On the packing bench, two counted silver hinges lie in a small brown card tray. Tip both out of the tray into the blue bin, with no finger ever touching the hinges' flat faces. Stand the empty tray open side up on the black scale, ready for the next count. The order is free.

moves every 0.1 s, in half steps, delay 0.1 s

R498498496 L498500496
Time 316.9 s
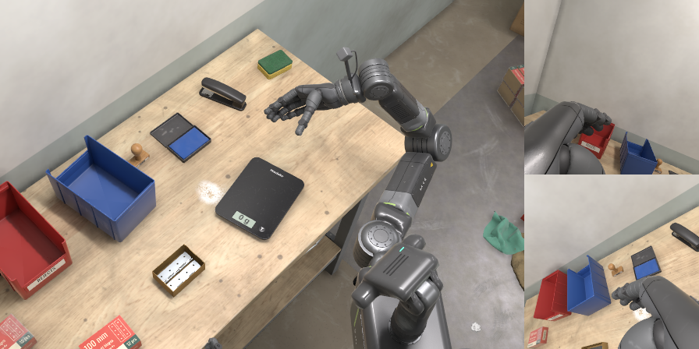C556 R529779476434535434448541575096t515488623i521606624m504606625r487607622l472604602e624813491 L507774341492540591593535492096t515512623i521394624m504394625r487393622l472396602e522835262

R495502498
R481514498503500496500
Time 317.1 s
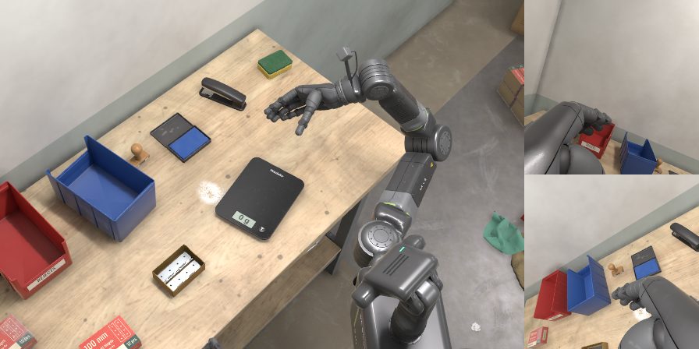C556 R529779476433535434448541575096t515488623i521606624m504606625r487607622l472604602e624813491 L507774341492540591593535492096t515512623i521394624m504394625r487393622l472396602e522835261

R461536498504500491500e475504513
R436560495509500486500e455506521
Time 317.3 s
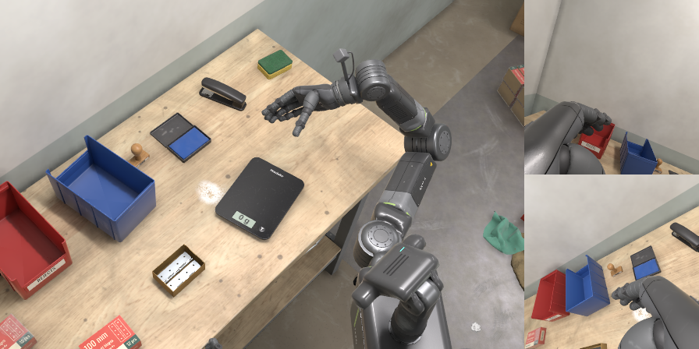C556 R525783476435538435449541575096t515488623i521606624m504606625r487607622l472604602e622813492 L508774341492540591593535492096t515512623i521394624m504394625r487393622l472396602e522835261

R417584487513500482500e441508526
R401604475518498479500e425512530
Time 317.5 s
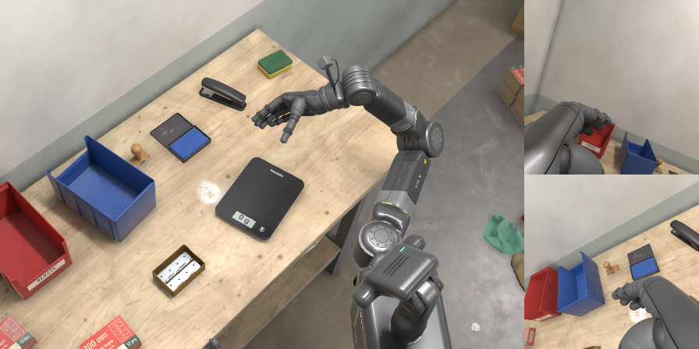C556 R517792475437545436451541577096t515488623i521606624m504606625r487607622l472604602e616814494 L507774341492540591593535492096t515512623i521394624m504394625r487393622l472396602e522835261

R395616458526494480500e412514530
R397620441531490482500e406512526
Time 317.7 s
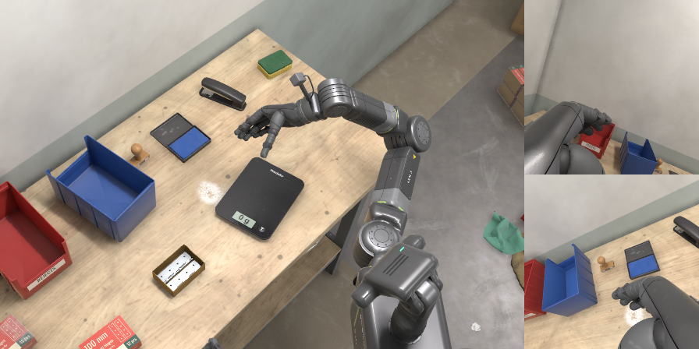C556 R506804471442555439452538579096t515488623i521606624m504606625r487607622l472604602e607816498 L507774341492540591593535492096t515512623i521394624m504394625r487393622l472396602e522835261

R405620421536484486500e400506520
R419618405537480492500e396508513
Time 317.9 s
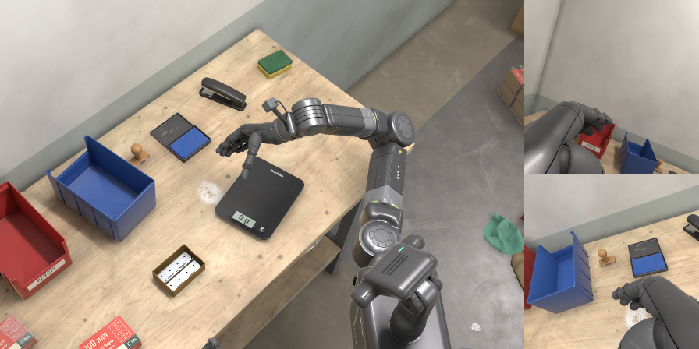C556 R496818464449565444450531581096t515488623i521606624m504606625r487607622l472604602e596817500 L507774341492540591593535492096t515512623i521394624m504394625r487393622l472396602e522835261

R436606394537476497500 L501498497
R452592390534472500500
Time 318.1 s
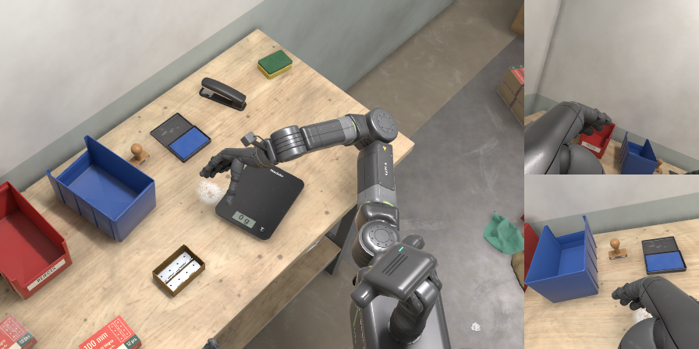C556 R489830453455573449443521580096t515488623i521606624m504606625r487607622l472604602e585817501 L507774341492540591593535492096t515512623i521394624m504394625r487393622l472396602e522835261

R469578392531470504500
R483560403526472507500e425502494
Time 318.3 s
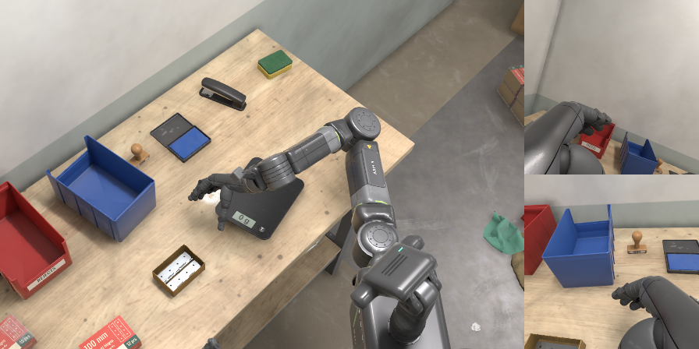C556 R486837445459577452437514576096t515488623i521606624m504606625r487607622l472604602e580817500 L507774341492540591593535492096t515512623i521394624m504394625r487393622l472396602e522835261

R493546418520476508500e439498491
R500530439513482507500e459494494
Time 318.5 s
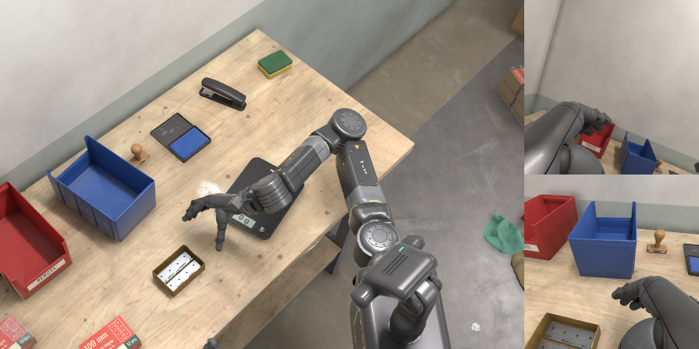C556 R484844433462581455427503569096t515488623i521606624m504606625r487607622l472604602e569818499 L507774341492540591593535492096t515512623i521394624m504394625r487393622l472396602e522835261

R503518462508488503500
R502504483
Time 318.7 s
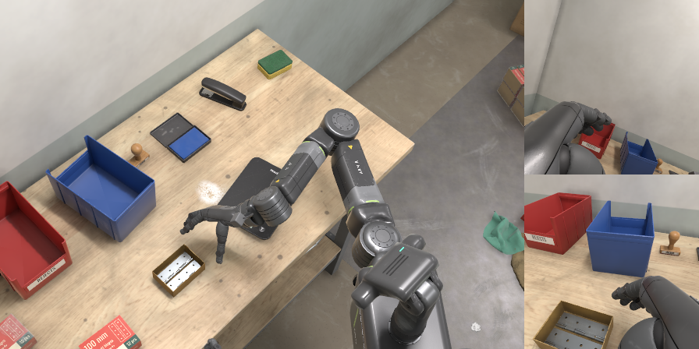C556 R485847429463582456424500565096t515488623i521606624m504606625r487607622l472604602e566817498 L507775341492540591593535492096t515512623i521394624m504394625r487393622l472396602e522835261

hold
hold
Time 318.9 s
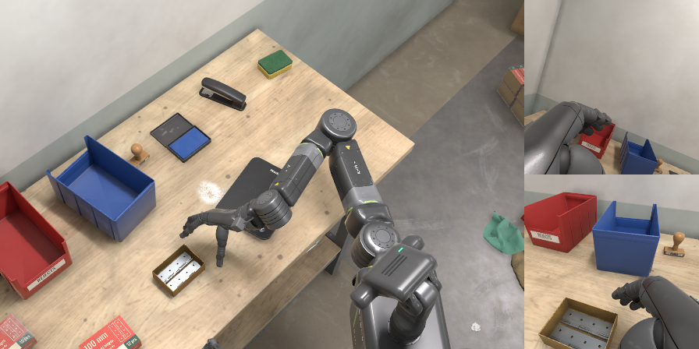C556 R485847428463582456424500565096t515488623i521606624m504606625r487607622l472604602e565817498 L507774341492540591593535492096t515512623i521394624m504394625r487393622l472396602e522835261

R502498499
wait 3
R501496497
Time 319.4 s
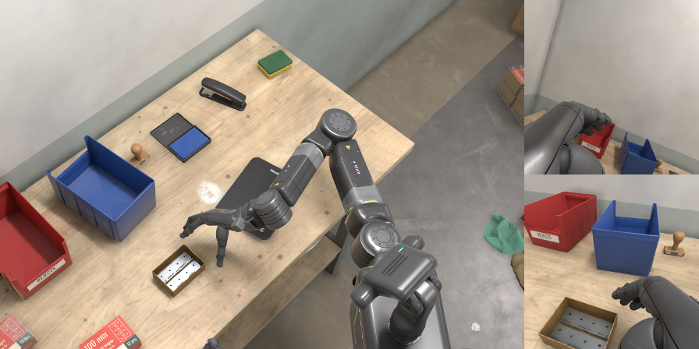C556 R485847428463582456424500565096t515488623i521606624m504606625r487607622l472604602e565817498 L507774341492540591593535492096t515512623i521394624m504394625r487393622l472396602e522835261

hold
hold
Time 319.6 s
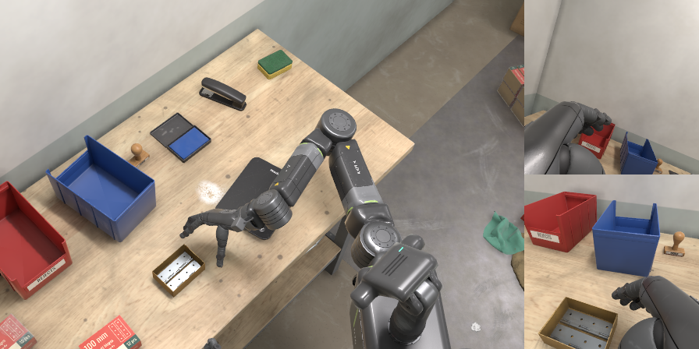C556 R485847428463582456424500565096t515488623i521606624m504606625r487607622l472604602e565817498 L507774341492540591593535492096t515512623i521394624m504394625r487393622l472396602e522835261

hold
R489506497
R474514493r500499500l500499501
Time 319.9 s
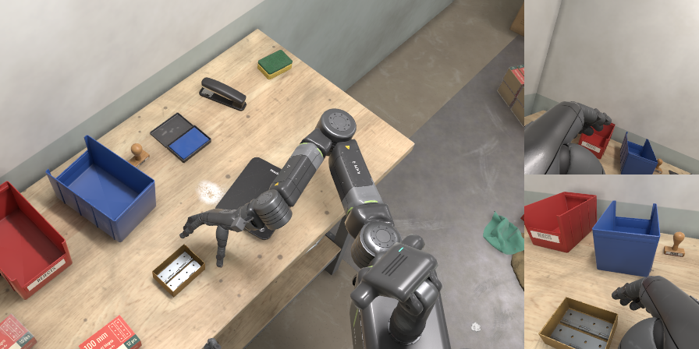C556 R484847428463582456424500565096t515488623i521606624m504606625r487607622l472604602e564817498 L507774341492540591593535492096t515512623i521394624m504394625r487393622l472396602e522835261

R465524489501498502500t500505501i500498501m500499500
R461530486t500502501m500498500r500498500
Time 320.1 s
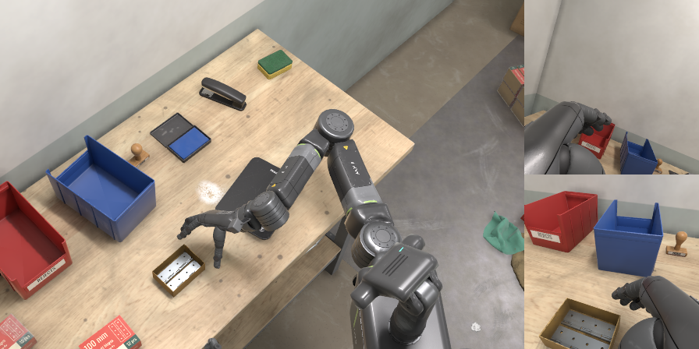C556 R481849427463582456424500565096t515488623i521606624m504606625r487606622l472604603e561818497 L507774341492540591593535492096t515512623i521394624m504394625r487393622l472396602e522835262

R465536484t500504501i500497501m500497500r500498500l500499501
R473536482t500501500i500497501r500498500
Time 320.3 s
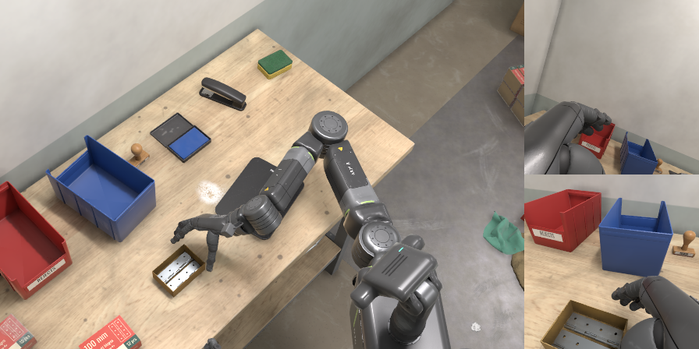C556 R477853426463582456423500564096t515491624i521604625m504605625r488605622l472603603e557819496 L507774341492540591593535492096t515512623i521394624m504394625r487393622l472396602e522835261

R482534482m500497500r500498500l500498501
R487530484t500501500i500498500r500498500l500498501
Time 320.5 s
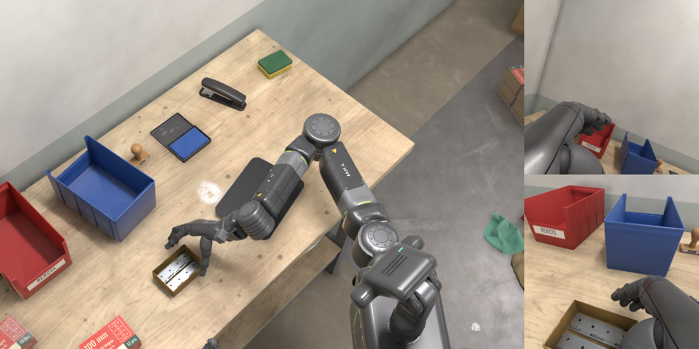C556 R474857424463582456423500564096t515492624i521602625m504604625r488604622l472602604e554820495 L507774341492540591593535492096t515512623i521394624m504394625r487393622l472396602e522835261

R492526488t500504501m500499500r500497500
R495518491t500509502i500497501m500498500r500498500
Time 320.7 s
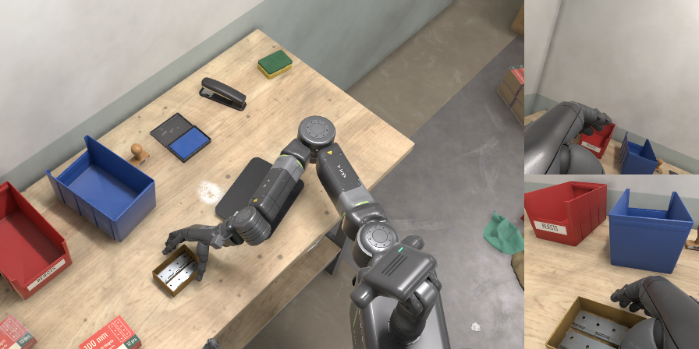C556 R472860423463582456423500564094t515493624i521600626m504602625r488602622l472599605e552821494 L507774341492540591593535492096t515512623i521394624m504394625r487393622l472396602e522835261

R499510494t499500500i500500499
Rt500497500
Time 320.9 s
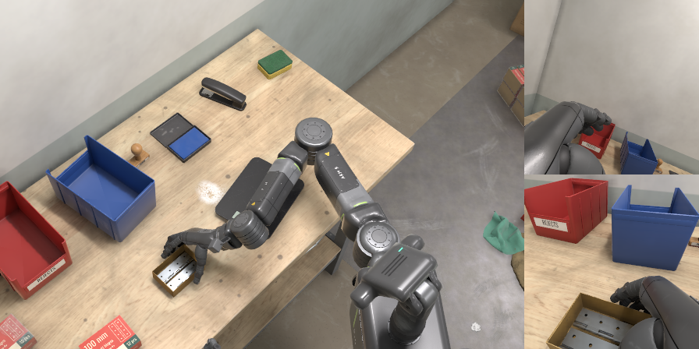C556 R472862422463582456423500564088t515498625i521600626m504601625r488601622l472599605e551822493 L507774341492540591593535492096t515512623i521394624m504394625r487393622l472396602e522835261

hold
Rt500501499i500506498m500497500r500497500l500497501
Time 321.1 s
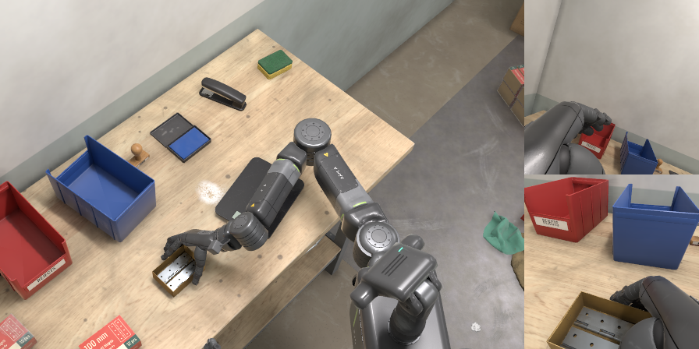C556 R472862422463582456423499564090t515494625i521598627m504600625r488601622l472599605e551822493 L507774341492540591593535492096t515512623i521394624m504394625r487393622l472396602e522835261

Rt500509500m500492500r500492500l500492503
Rt500511500m500488500r500488500l500488503
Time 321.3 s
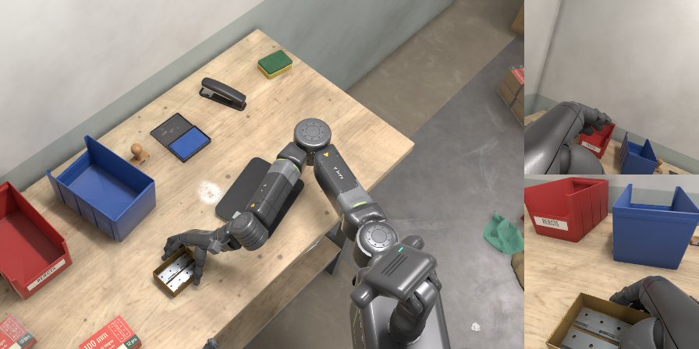C556 R472862422463582456423500564089t515495625i521599626m504599625r488599622l473596607e551822493 L507774341492540591593535492096t515512623i521394624m504394625r487393622l472396602e522835261

Rt500511500m500488500r500488500l500502499
Rt500498500m500488500r500488500
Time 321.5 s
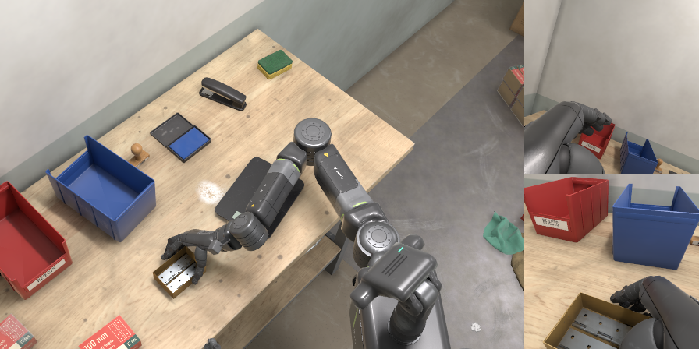C556 R472862422463582456423499564081t516500624i521601626m504591625r488591622l473588610e551822493 L507774341492540591593535492096t515512623i521394624m504394625r487393622l472396602e522835261

Rm500488500r500488500
Rt500505501i500501500m500500499r500505500l499501500
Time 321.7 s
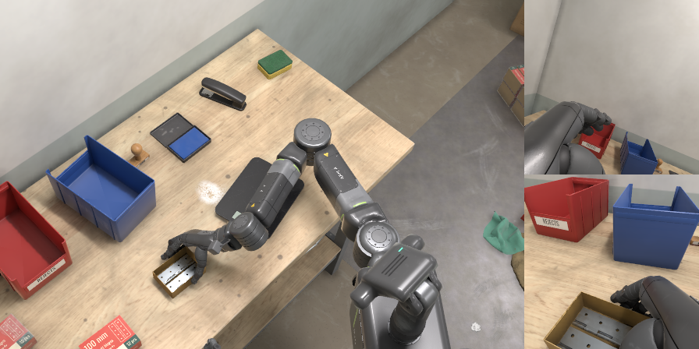C556 R472862422463582456423499564080t516499624i521601626m504586625r488585622l473592608e551822493 L507774341492540591593535492096t515512623i521394624m504394625r487393622l472396602e522835261

Rt500514501i500499501m500502500
Rt500516501r500509500
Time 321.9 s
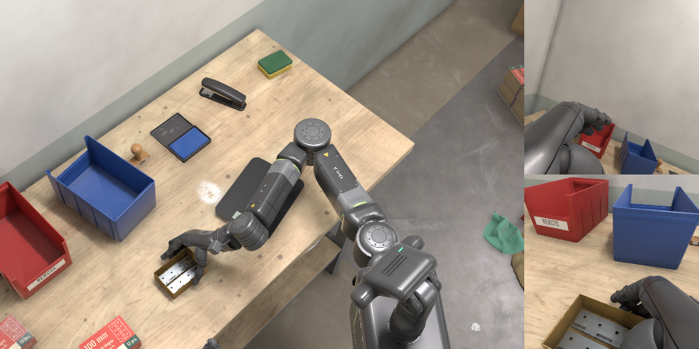C556 R472862422463582456423499564080t516498624i521601626m504586625r488585622l473592608e551822493 L507774341492540591593535492096t515512623i521394624m504394625r487393622l472396602e522835261

Rt500511500m500498500r500503500
Rt500506500m500494499r500499500
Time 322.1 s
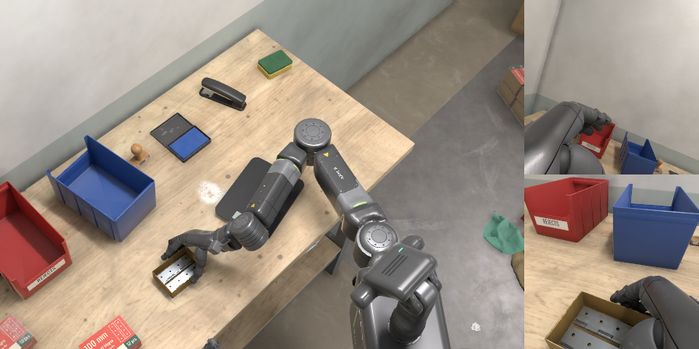C556 R472862422463582456423499564075t516504625i521598626m504590626r488591622l472592608e551822493 L507774341492540591593535492096t515512623i521394624m504394625r487393622l472396602e522835261

Ri500501500r500499500
Rl500499500
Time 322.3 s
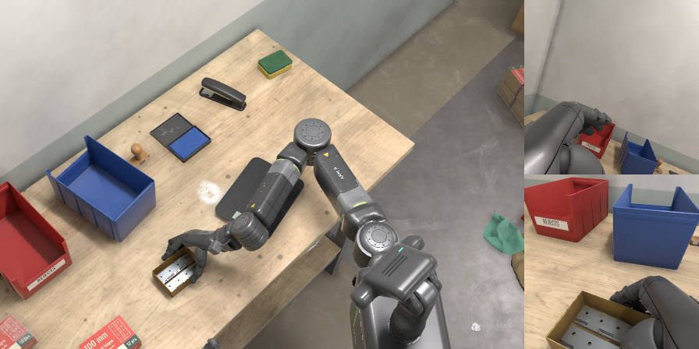C556 R472862422463582456423499564075t516504625i521598627m504590625r488590622l472592608e551822493 L507774341492540591593535492096t515512623i521394624m504394625r487393622l472396602e522835261

Rr500499500
hold
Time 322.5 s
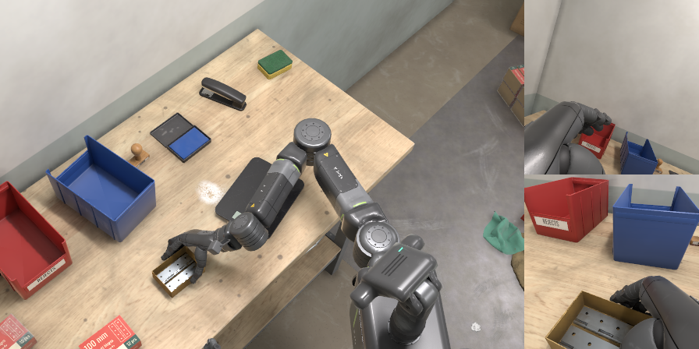C556 R472862422463582456423499564076t516504625i521599626m504589625r488590622l472591608e551822493 L507774341492540591593535492096t515512623i521394624m504394625r487393622l472396602e522835261

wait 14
Rt500503500m500497500
Rt501500500m500499500
Rt500499500i500501500m500501500r500501500l500501500
Rt500498500i500502499m500502500r500502500l500502500
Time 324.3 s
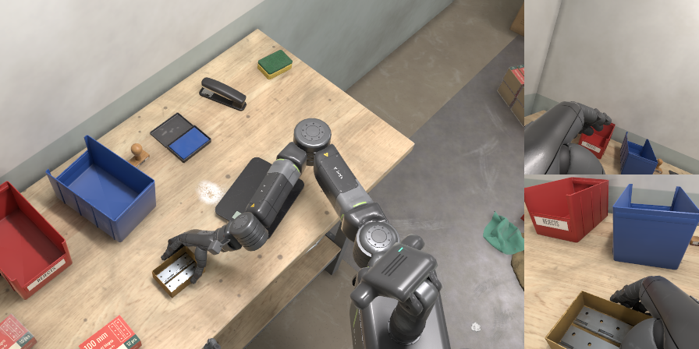C556 R472862422463582456423499564078t516502625i521599626m504590625r488589622l472592608e551822493 L507774341492540591593535492096t515512623i521394624m504394625r487393622l472396602e522835261

Rt500498500i500502499m500503500r500503500l500503499
Rt500497500m500503500r500504500
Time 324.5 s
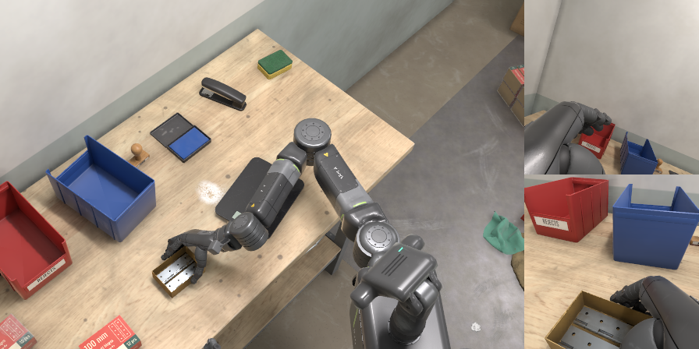C556 R472862422463582456423499564079t516501625i521598627m504592625r488591622l472593608e551822493 L507774341492540591593535492096t515512623i521394624m504394625r487393622l472396602e522835261

Rt500491500i500506498m500510500r500510500l500508497
Ri500508498r500509500l500510495
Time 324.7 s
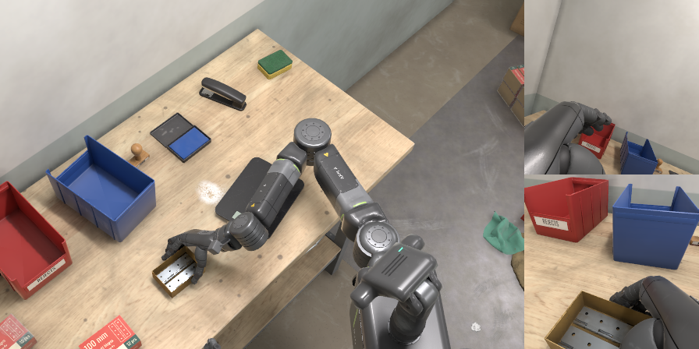C556 R472862422463582456423500564084t516498625i521598627m504595625r488595622l472594607e551822493 L507774341492540591593535492096t515512623i521394624m504394625r487393622l472396602e522835261

Ri501509497r500507500l500507496
Rt499498500i500506498
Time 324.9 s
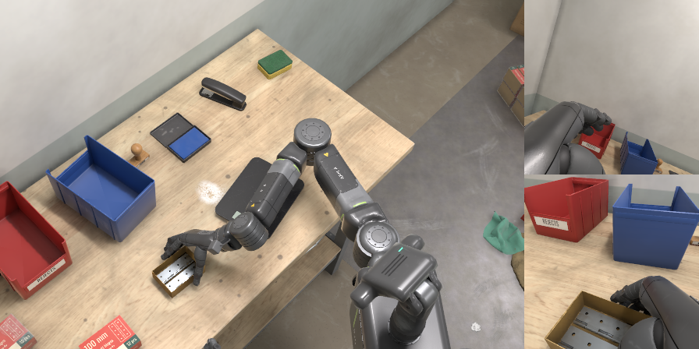C556 R472862422463582456423500564095t516492624i521604625m504601625r488601622l472601604e551822493 L507774341492540591593535492096t515512623i521394624m504394625r487393622l472396602e522835261

Rt499506500i500495501m500493500r500494500l500497502
Rt499511500i500487501m500488500r500489500l500492504
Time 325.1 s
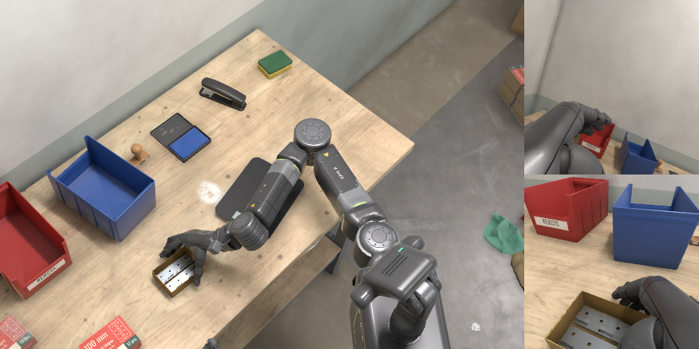C556 R472862422463582456423500564095t515492624i521605624m504600625r488601622l472601604e551822493 L507774341492540591593535492096t515512623i521394624m504394625r487393622l472396602e522835261

Rt500511500i500485501m500488500r500489500l500495503
Rt500496500i500489500r500489500l500494503
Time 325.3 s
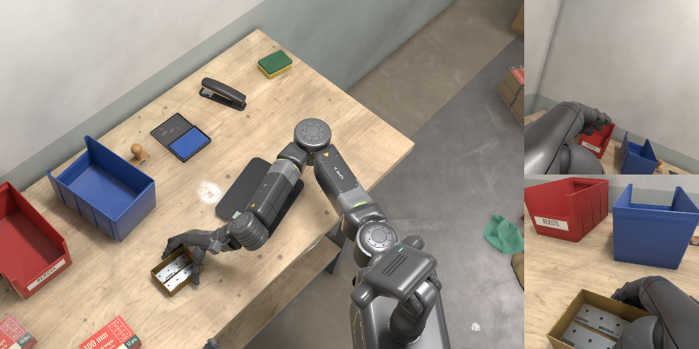C556 R472862422463582456423500564083t515497625i521595625m504594625r488593622l472595607e551822493 L507774341492540591593535492096t515512623i521394624m504394625r487393622l472396602e522835261

Rt500498500i500501500m500499500r500501500
Rt499500500i500503501r500500499
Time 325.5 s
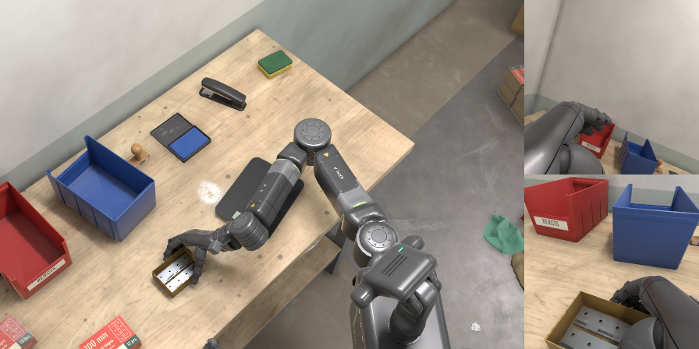C556 R472862422463582456423500564079t515497625i521591625m504590625r488588622l472594607e551822493 L507774341492540591593535492096t515512623i521394624m504394625r487393622l472396602e522835261

Rt500510501i500498501m500498500r500500499l500498501
Rr500499500l500497501
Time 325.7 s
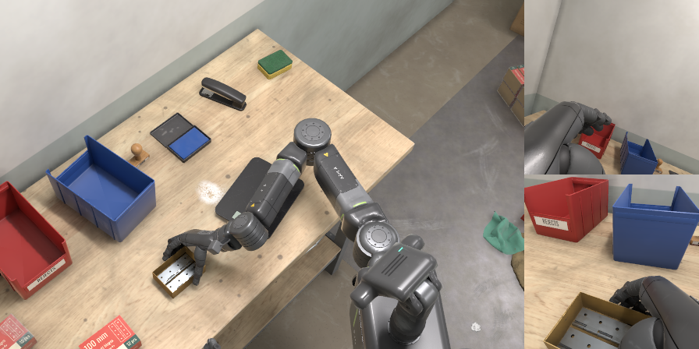C556 R472862422463582456423500564080t515498626i521594626m504592625r488590621l472592608e551822493 L507774341492540591593535492096t515512623i521394624m504394625r487393622l472396602e522835261

Ri500495500r500498500
hold
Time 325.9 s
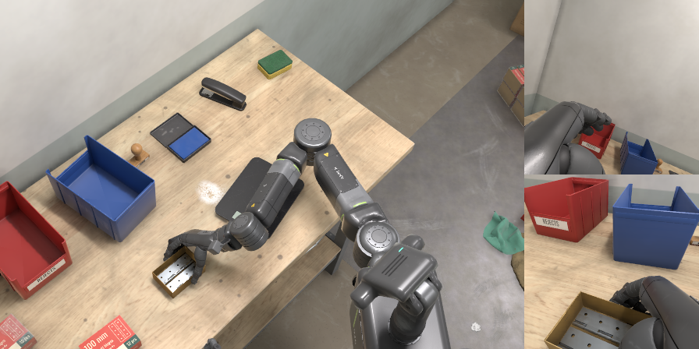C556 R472862422463582456423499564073t515502625i521591626m504590625r488589621l472590609e551822493 L507774341492540591593535492096t515512623i521394624m504394625r487393622l472396602e522835261

Rr500499500
Rt500504500r500499500
Ri500498500m500498500
Rm500497500
Rt500505500i500497500
Rr500499500
Rm500497500l500499500
Rt500506500i500497500m500496500
Rr500499500
Rl500499500
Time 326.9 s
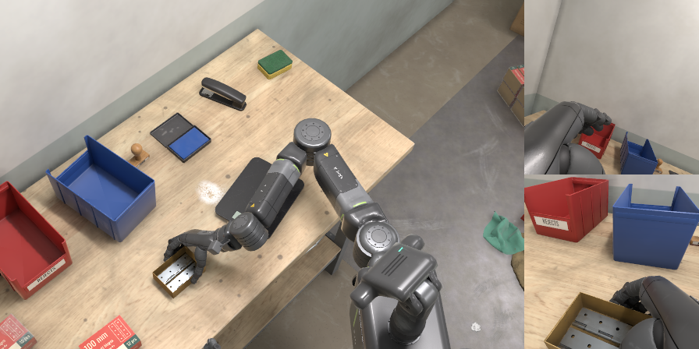C556 R472862422463582456423499564072t515502625i521590626m504588625r488588621l472588609e551822493 L507774341492540591593535492096t515512623i521394624m504394625r487393622l472396602e522835261

hold
Rt500507501i500496500m500496500l500499500
R504496500
hold
Rr500499500l500499500
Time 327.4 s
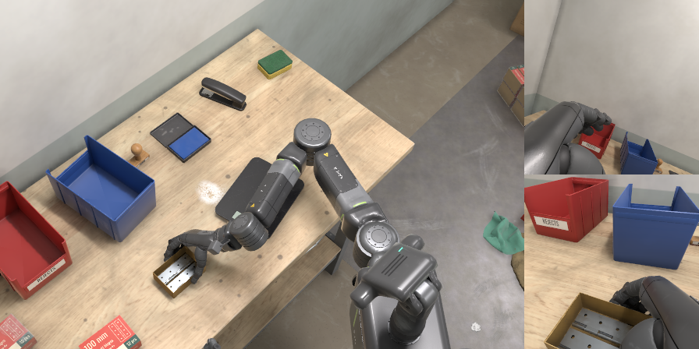C556 R472862422463582456423499564072t514502625i521589626m504588626r488588621l472588609e552822493 L507774341492540591593535492096t515512623i521394624m504394625r487393622l472396602e522835261

hold
R502490499
R500470500
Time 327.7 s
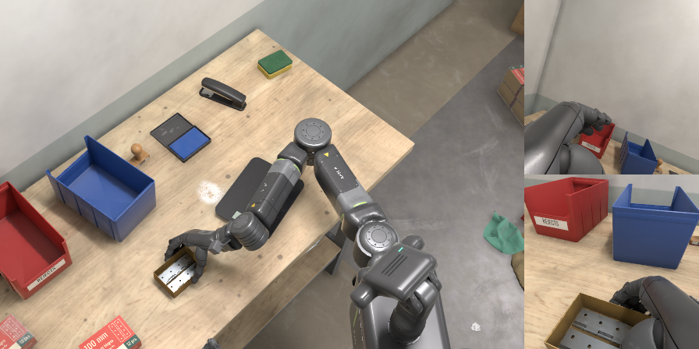C556 R472862422463582456423500564072t514502625i521589626m504588626r488588621l472587609e552822493 L507774341492540591593535492096t515512623i521394624m504394625r487393622l472396602e522835261

R498446505t501508500l500499500
R495424516
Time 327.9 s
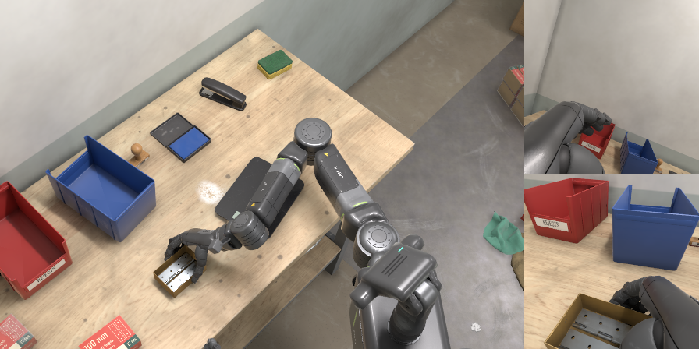C556 R472859422463582456423500564072t514502625i521589626m504588626r488588621l472587609e552821494 L507774341492540591593535492096t515512623i521394624m504394625r487393622l472396602e522835261

R491412527
R484410540500498500500
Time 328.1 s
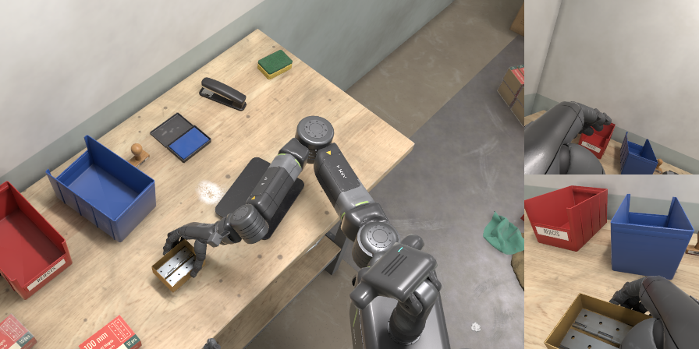C556 R471851424463582456423500564072t515502625i521589626m504588626r488588621l472586609e553818494 L507774341492540591593535492096t515512623i521394624m504394625r487393622l472396602e522835261

R477414555
R471424569500496500500
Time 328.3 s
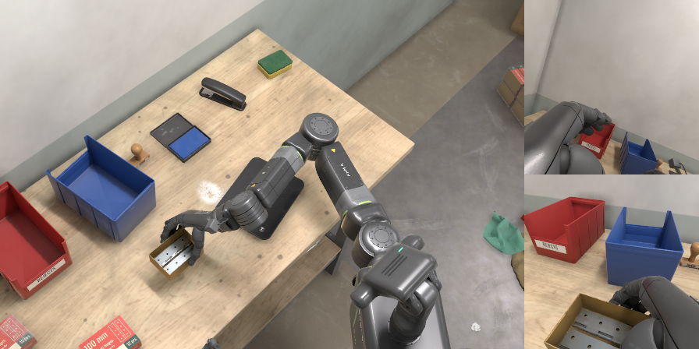C556 R470844427463582456423500564072t515502625i521589626m504588626r488588621l472586609e554817495 L507774341492540591593535492096t515512623i521394624m504394625r487393622l472396602e522835261

R468434577501496502500
R465444585501494502500
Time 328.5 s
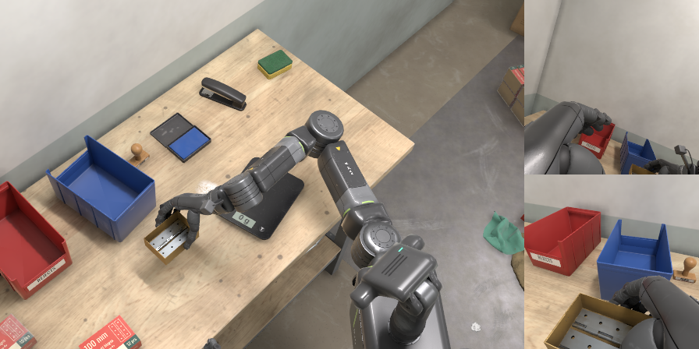C556 R465834437464582455422500563072t515502625i521589626m504588626r488588621l472586609e558816496 L507774341492540591593535492096t515512623i521394624m504394625r487393622l472396602e522835261

R463452589500494500500
R462460592500494500500e512490505
